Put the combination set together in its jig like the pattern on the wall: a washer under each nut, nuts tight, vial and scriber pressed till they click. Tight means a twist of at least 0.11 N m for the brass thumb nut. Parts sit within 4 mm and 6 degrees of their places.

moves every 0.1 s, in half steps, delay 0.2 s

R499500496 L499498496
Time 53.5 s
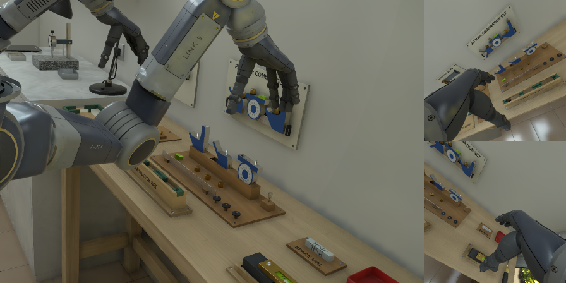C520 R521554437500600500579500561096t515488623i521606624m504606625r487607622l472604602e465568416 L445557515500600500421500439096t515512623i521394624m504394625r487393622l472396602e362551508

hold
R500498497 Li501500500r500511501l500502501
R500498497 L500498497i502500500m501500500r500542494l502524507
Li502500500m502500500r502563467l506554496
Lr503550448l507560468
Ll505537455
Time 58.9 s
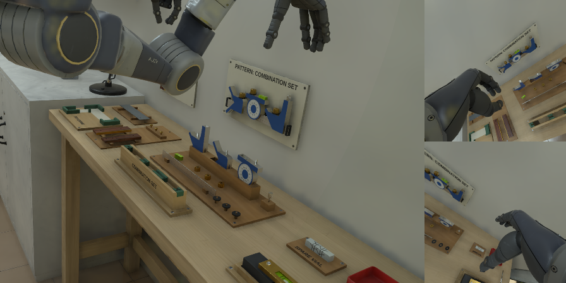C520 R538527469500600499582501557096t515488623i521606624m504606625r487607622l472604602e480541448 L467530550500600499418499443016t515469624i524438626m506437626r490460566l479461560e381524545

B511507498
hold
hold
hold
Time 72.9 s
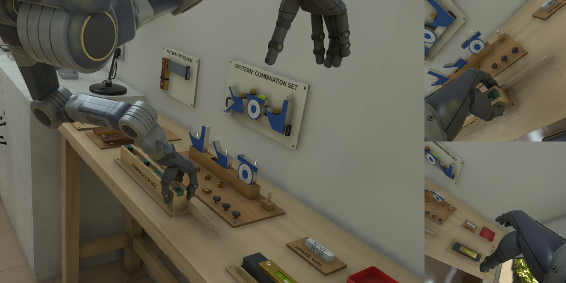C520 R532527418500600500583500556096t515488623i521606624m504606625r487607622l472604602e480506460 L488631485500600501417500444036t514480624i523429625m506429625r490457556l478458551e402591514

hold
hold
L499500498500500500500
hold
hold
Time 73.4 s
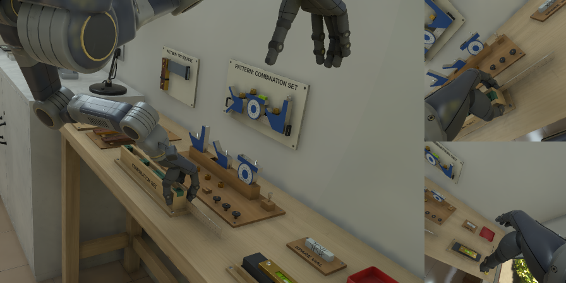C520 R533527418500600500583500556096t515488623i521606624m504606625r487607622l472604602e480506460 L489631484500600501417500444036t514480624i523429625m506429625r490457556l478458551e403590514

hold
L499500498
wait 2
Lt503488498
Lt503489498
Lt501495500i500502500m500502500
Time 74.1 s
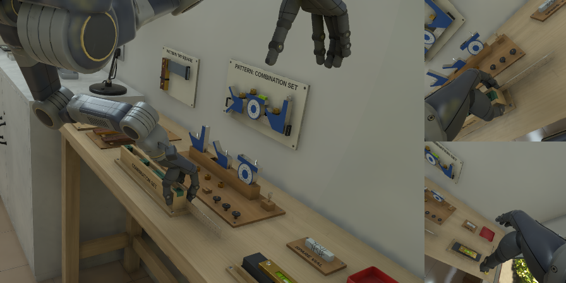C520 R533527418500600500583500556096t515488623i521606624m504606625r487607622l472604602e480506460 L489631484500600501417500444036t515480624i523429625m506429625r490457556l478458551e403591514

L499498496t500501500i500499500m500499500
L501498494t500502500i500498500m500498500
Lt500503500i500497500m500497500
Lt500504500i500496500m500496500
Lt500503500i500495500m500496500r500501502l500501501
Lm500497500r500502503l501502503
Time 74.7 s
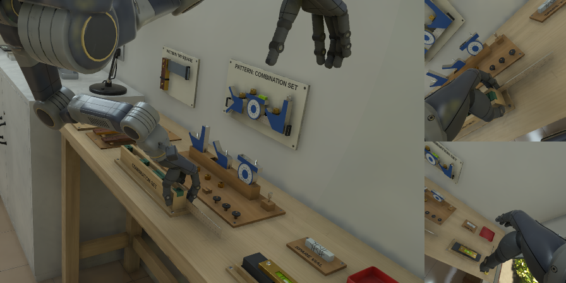C520 R533527418500600500583500556096t515488623i521606624m504606625r487607622l472604602e480506460 L490631483500600501417500444041t515483624i524426625m506426625r490457556l478458551e404590514

Lm500498500r500502507l501502505
L497500500r500500504
Lm500499500r500500503
L497498500r500500502l500500502
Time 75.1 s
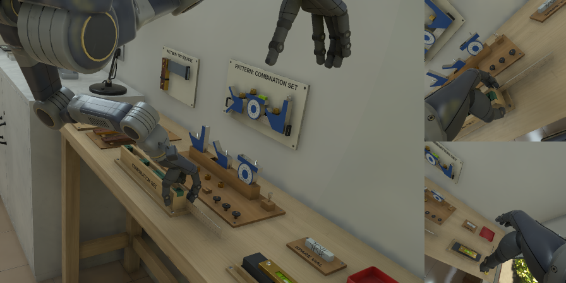C520 R533527418500600500583500556096t515488623i521606624m504606625r487607622l472604602e480506460 L489631483500600501417500444048t515485624i524422625m506423625r490459561l479461555e404590514

hold
L501500494r500500502l500500502
L507500486r500500502l500500502
L514498486
L521498491r500501501
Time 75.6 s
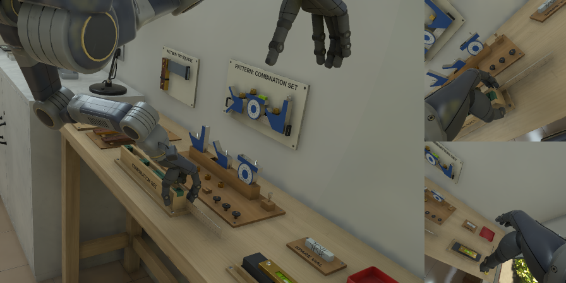C520 R533527418500600500583500556096t515488623i521606624m504606625r487607622l472604602e480506460 L490631483500600501417500444048t515485624i524422625m506422625r490459564l478461558e404591513

L523498499r500501501
L519498507499500498500
L513498510
hold
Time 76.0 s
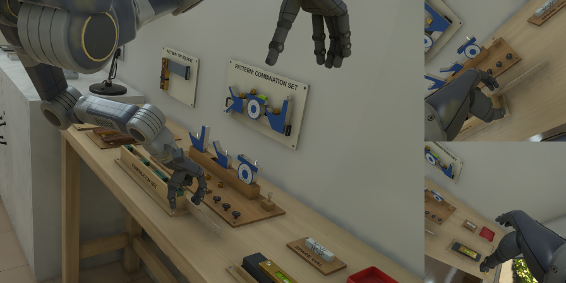C520 R533527418500600500583500556096t515488623i521606624m504606625r487607622l472604602e480506460 L494631481500600501417500444048t515485624i524422625m506422625r490459566l478461559e409589513

hold
hold
hold
hold
L497500500
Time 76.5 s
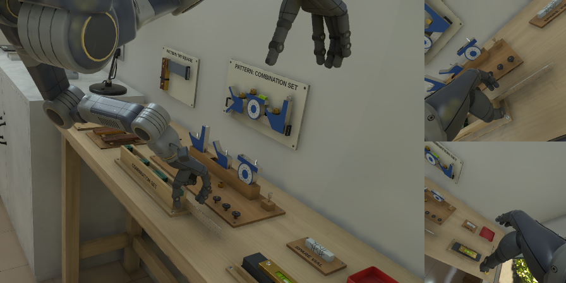C520 R533527418500600500583500556096t515488623i521606624m504606625r487607622l472604602e480506460 L496631482500600500417500444048t515485624i524422625m506422625r490460566l478461559e410589513

hold
L497500500
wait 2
Lt500495500i500505500m500505500
L499500498
Lt500495500i500505500m500505500
L497500500t500496500i500505500m500505500
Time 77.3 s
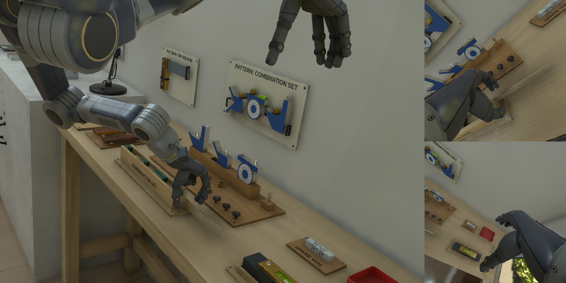C520 R533527418500600500583500556096t515488623i521606624m504606625r487607622l472604602e480506460 L496631482500600500417500444043t515483624i524425625m506424625r490460566l478461559e409589513

L497502500t500496500i500505500m500504500
Lt500496500i500505500m500505500
Lt500496500i500505500m500505500
Lt500496500i500505500m500504500
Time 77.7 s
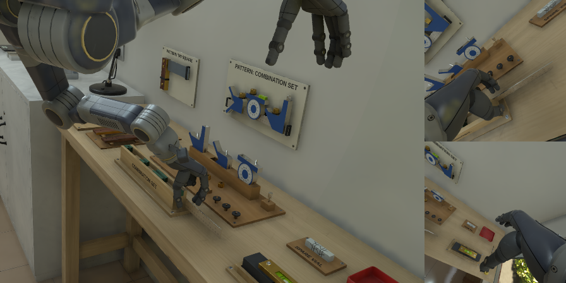C520 R533527418500600500583500556096t515488623i521606624m504606625r487607622l472604602e480506460 L496631482500600500417500444032t515478624i524431625m506430625r490460566l478461559e409589513

Lt500496500i500505500m500505500
Lt500496500i500505500m500505500
Lt500495500i500505500m500505500
Lt500495500i500505500m500505500
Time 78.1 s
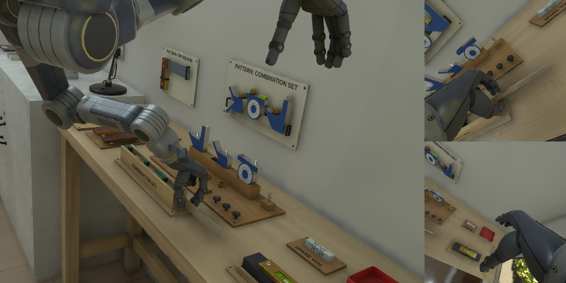C520 R533527418500600500583500556096t515488623i521606624m504606625r487607622l472604602e480506460 L496631482500600500417500444021t515473624i524437625m506436625r490460566l478461559e409589513

Lt500495500i500505500m500505500
Lt500495500i500505500m500505500
Lt500495500i500505500m500505500
Lt500495500i500506500m500505500
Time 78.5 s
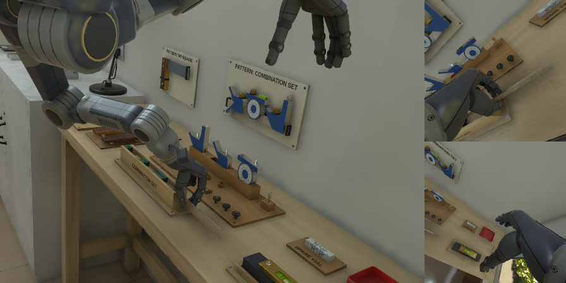C520 R533527418500600500583500556096t515488623i521606624m504606625r487607622l472604602e480506460 L496631482500600500417500444009t515467624i524443626m506443625r490460566l478461559e409589513

Lt500495500m500505500
Lt500495500i500501499m500500499
Lt500499499i499502499m500502499
Lt501490496i498507497m499506497r500500499l501500499
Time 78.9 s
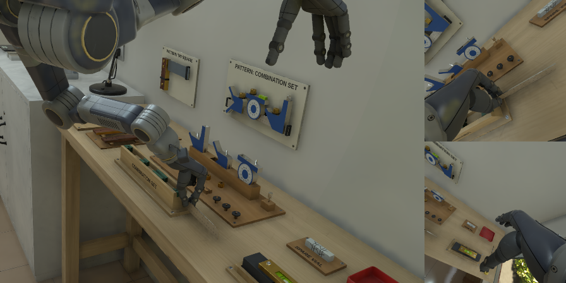C520 R533527418500600500583500556096t515488623i521606624m504606625r487607622l472604602e480506460 L496631483500600500417500444000t515462625i524448626m507447626r490460566l478461559e409589513

Lt502482493i497512496m499510496r500500497l501500497
Lt503477490i496514495m499513494
Lt503477490r500500497l501500497
Lr500500497l501500498
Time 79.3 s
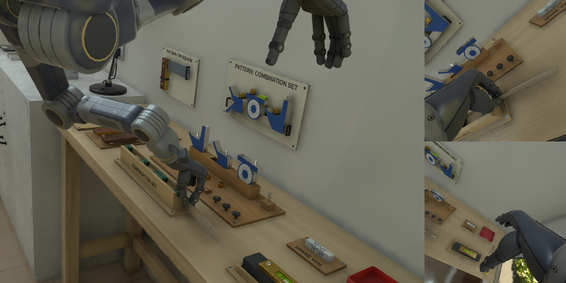C520 R533527418500600500583500556096t515488623i521606624m504606625r487607622l472604602e480506460 L496631482500600500417500444000t515461624i524450626m507448625r490460564l479461557e409589513

L499498498l500500498
L501488502m496511493r500500497l500500498
L503472503
L501452502i499511495r500499497l500499498
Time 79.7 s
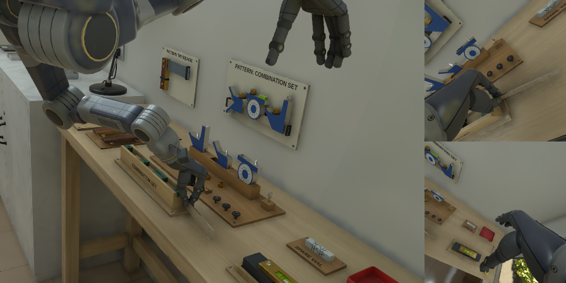C520 R533527418500600500583500556096t515488623i521606624m504606625r487607622l472604602e480506460 L496631482500600500417500444000t514461624i522451625m509449625r490460561l479461555e409589513

L497438503e522484518
L484432516m502509495l500499498
L470436533i497508496r499499498
L451462554
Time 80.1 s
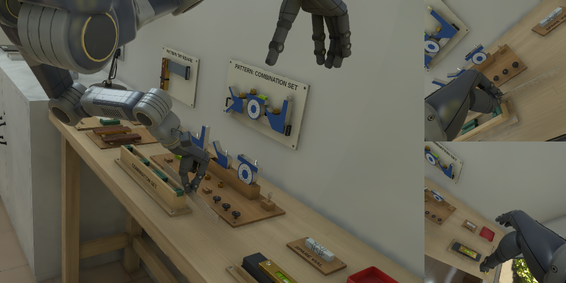C520 R533527418500600500583500556096t515488623i521606624m504606625r487607622l472604602e480506460 L496620483500600500417500444000t514462624i525452625m503449625r490459558l479460552e412587515

L435488569e412512516
L428500576i496511496m499511494r500498499l500499499e397508513
L428500576e397500510
L432502572e404492512
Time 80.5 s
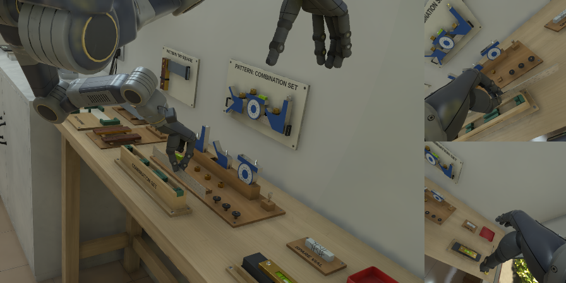C520 R533527418500600500583500556096t515488623i521606624m504606625r487607622l472604602e480506460 L485614496501600500417500444000t515461624i525450625m507449625r490458556l478459551e401588519

L438504567e413482517
L453508550500500503500
L469512531
L483508514
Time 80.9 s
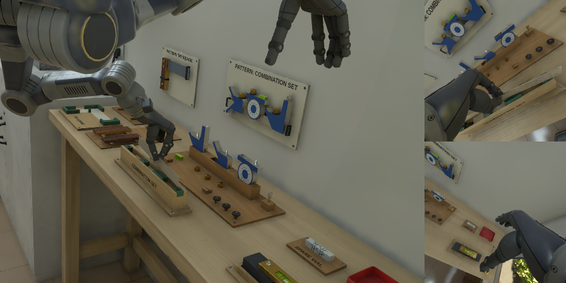C520 R533527418500600500583500556096t515488623i521606624m504606625r487607622l472604602e480506460 L471615511500600500417500444000t516461624i526451625m509449625r490457556l478458550e379587522

hold
hold
hold
hold
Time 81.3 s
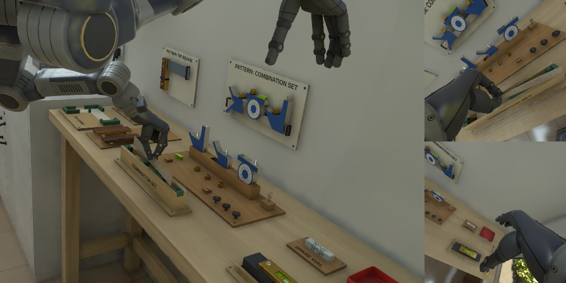C520 R533527418500600500583500556096t515488623i521606624m504606625r487607622l472604602e480506460 L468616514500600499417499444000t516461624i526451625m509449625r490457556l478458550e373584523

L500498500
Lt503476490
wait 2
L499498498502498499500
L499500498505494496500
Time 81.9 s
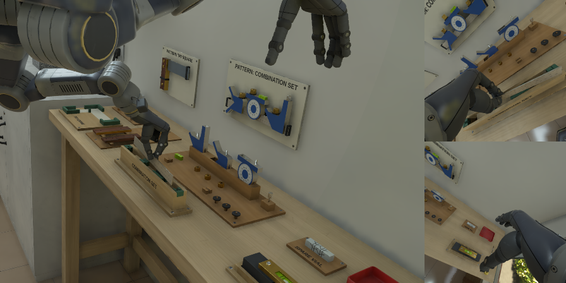C520 R533527418500600500583500556096t515488623i521606624m504606625r487607622l472604602e480506460 L468616514500600500417499444000t516461624i526451625m509449625r490457556l478458550e374585523

L499504498506488495500
L497506497509484492500
L497508497508486494500
L499508498503492495500
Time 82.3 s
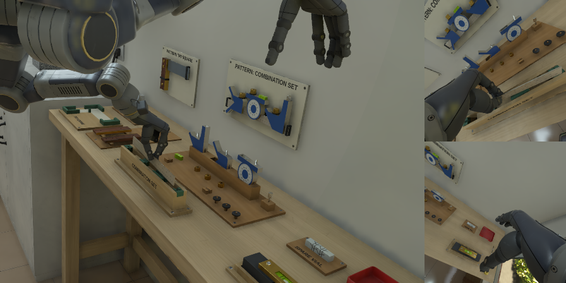C520 R533527418500600500583500556096t515488623i521606624m504606625r487607622l472604602e480506460 L468617514502600502420503440000t516461624i526451625m509449625r490457556l478458550e373585522

L499510498502496496500
L497510500502498499500t504475489i495509496m496512494
L497510500
L499510498
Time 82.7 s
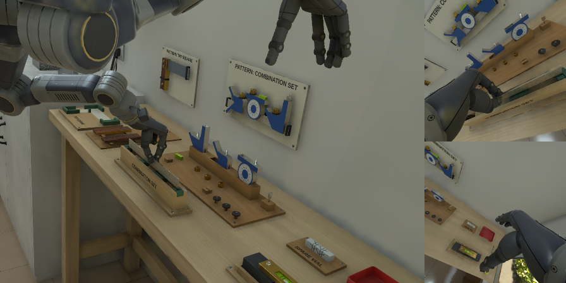C520 R533527418500600500583500556096t515488623i521606624m504606625r487607622l472604602e480506460 L469619514506600506425508435000t516461624i526451625m509449625r490457556l478458550e372586520

L499510498t506475489m503510494
L499508498
hold
L499498498500500500500
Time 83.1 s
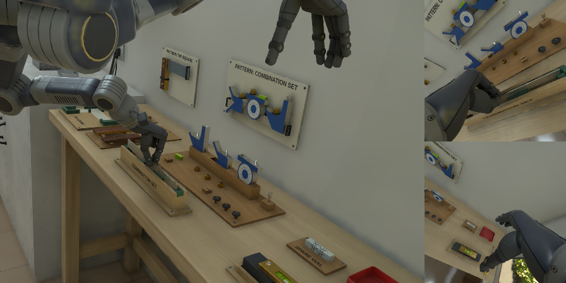C520 R533527418500600500583500556096t515488623i521606624m504606625r487607622l472604602e480506460 L469621514506600506425509435000t514462624i523452625m502449625r490457556l478458550e372586520

hold
hold
hold
hold
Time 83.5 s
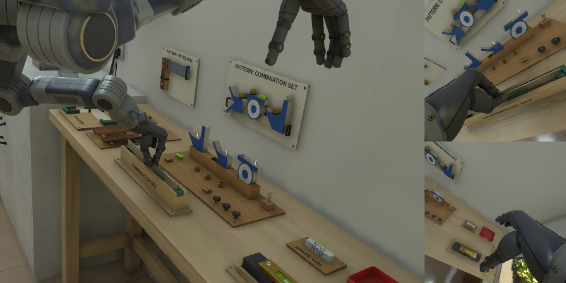C520 R533527418500600500583500556096t515488623i521606624m504606625r487607622l472604602e480506460 L469621514506600506425509435000t515462624i523452625m505449625r490457556l478458550e372586520

Lt504475489
hold
L497492500
L496482501500498500500
L496476498
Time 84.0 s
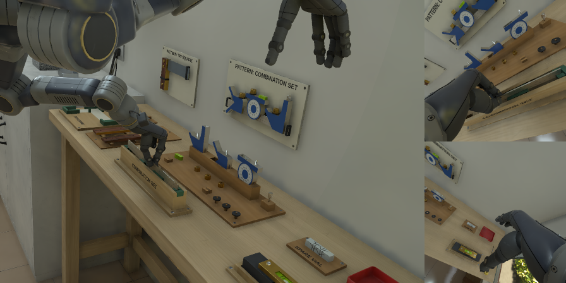C520 R533527418500600500583500556096t515488623i521606624m504606625r487607622l472604602e480506460 L469621514506600506425509435000t514462624i523452625m505449625r490457556l478458550e372586520

L497476497
L497484497501500502500
L499492498
hold
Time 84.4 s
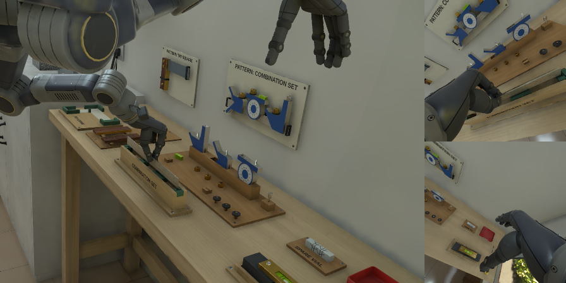C520 R533527418500600500583500556096t515488623i521606624m504606625r487607622l472604602e480506460 L468617514506600506425509434000t514462624i523452625m505449625r490457556l478458550e373587519

hold
hold
L499502498499500498500
L500506497499502498500
L499508496499502498500
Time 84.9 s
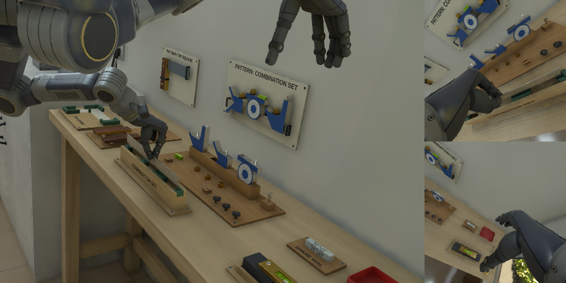C520 R533527418500600500583500556096t515488623i521606624m504606625r487607622l472604602e480506460 L468616514505600507425508434000t514462624i523452625m505449625r490457556l478458550e373587519

L499510496
L500510497499500498500
L500510497
L499508498t503475489i498508497
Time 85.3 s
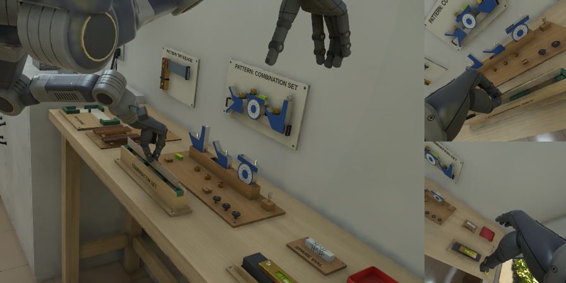C520 R533527418500600500583500556096t515488623i521606624m504606625r487607622l472604602e480506460 L468618514506600506425508434000t514462624i523452625m505449625r490457556l478458550e372586520

L497508500
L499510498
L499508498
L499504498
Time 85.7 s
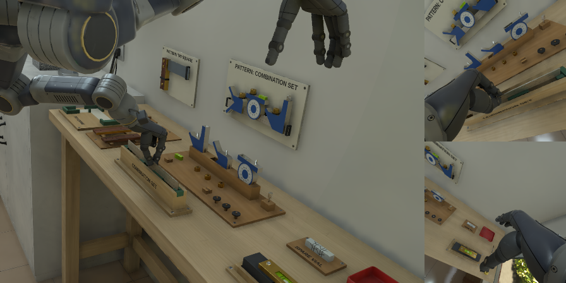C520 R533527418500600500583500556096t515488623i521606624m504606625r487607622l472604602e480506460 L468621514507600505425508435000t514461624i523451625m505449625r490457556l478458550e371586520

hold
hold
Lt503477490
L499496498t501489497i499504499m500505498
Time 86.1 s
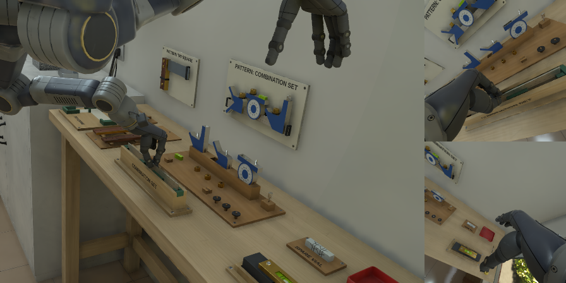C520 R533527418500600500583500556096t515488623i521606624m504606625r487607622l472604602e480506460 L469622514507600505425508435000t514461624i523451625m505448625r490457556l478458550e371586520

Lt500501500i500499500m500499500
L499496498t500502500i500498501m500498500
Lt500502500i500496501m500497500
L497494497t500503500i500495501m500496500
L497482497t501509500i501486500m500491500r500501502l500501501
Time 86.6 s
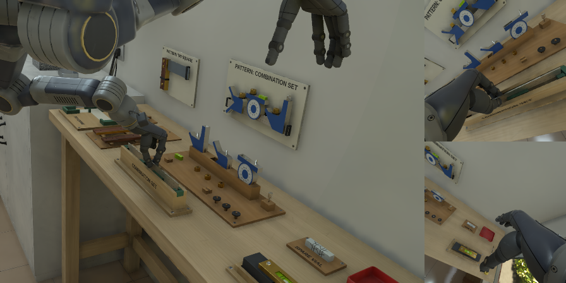C520 R533527418500600500583500556096t515488623i521606624m504606625r487607622l472604602e480506460 L469622514507600505425508434000t514464624i523450626m505447625r490457556l478458550e371586520

L502472499t501517499i500479499m501486500r500502506l501502505
L519468507498502501500t501511500i501484500r500501504l500501504
L542470520498504501500t500504500i500492499m501493500r500503504l500500504
L565474535500504503500i501499500r500502504l501501504e571506511
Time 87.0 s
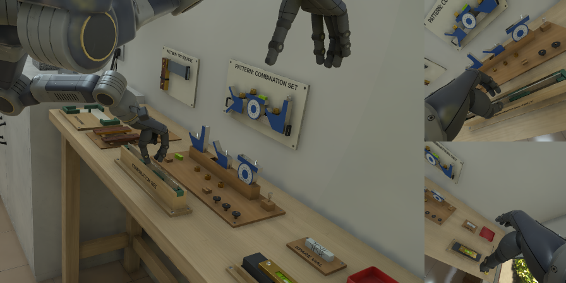C520 R532527418500600500583500556096t515488623i521606624m504606625r487607622l472604602e480506460 L469618514506600505425508435026t515475624i523435626m505435625r490458559l478460553e372586519

L583476543498506504500t500498500m501499500l501501504e589486535
L594476547498506504500l501501503e593468553
L598478549497506503500r500500502e591456554
L598484549498506501500e585452546
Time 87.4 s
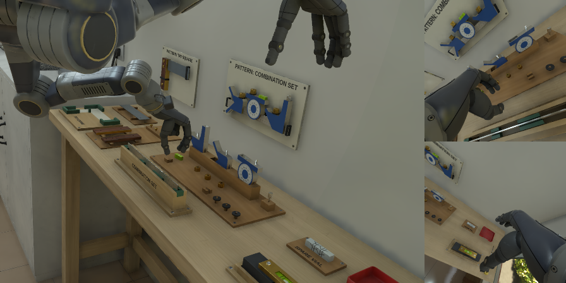C520 R533527418500600500583500556096t515488623i521606624m504606625r487607622l472604602e480506460 L485612522503600503422504438030t515476624i524431626m506431625r490461564l479461558e387587522

L595488549498506501500r500499501e580450537
L591492547498506501500r500499501e577450527
L584496545498506501500e571454517
L562502534e549468506
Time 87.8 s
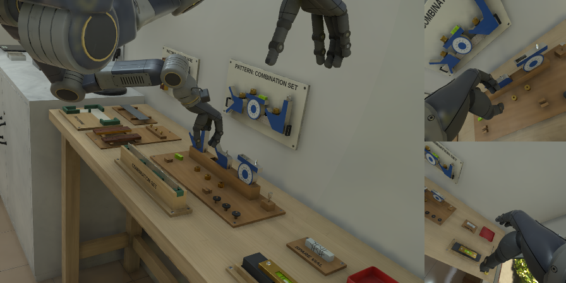C520 R533527418500600500583500556096t515488623i521606624m504606625r487607622l472604602e480506460 L506610532500600501419501441030t515476624i524431626m506431625r490460565l479461559e406577532

L536508522502502499500e528482500
L512506511
L501500504
hold
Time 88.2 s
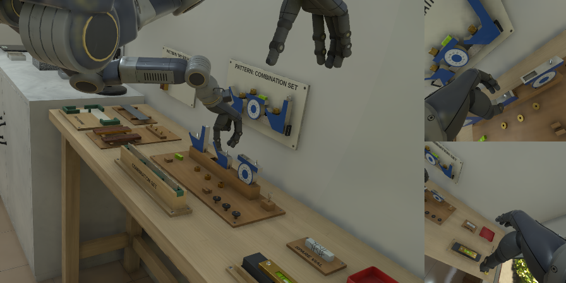C520 R533527418500600500583500556096t515488623i521606624m504606625r487607622l472604602e480505460 L518611538499600500417499444030t515476624i524431626m506431625r490460566l479461559e417570534

hold
L497510500
L497524500
L497534500
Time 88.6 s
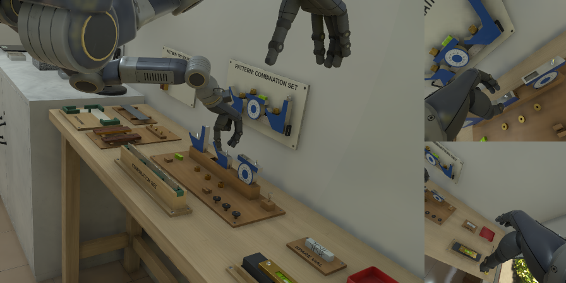C520 R533527418500600500583500556096t515488623i521606624m504606625r487607622l472604602e480505460 L518611539500600500417500444030t515476624i524431626m506431625r490460566l479461559e418570534

L497538500
L497534500
L497524500
L499514498
